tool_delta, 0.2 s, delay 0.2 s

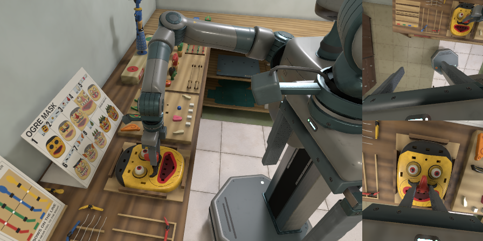R -84 730 576, 0 100 0, 16 0 99, 42. L 168 327 188, 0 100 0, -11 0 99, 128. Base. Camera 795, 1 68 73, 100 -2 0

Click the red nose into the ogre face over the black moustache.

R500499504500500500490 L500500500500500500500 B500500500
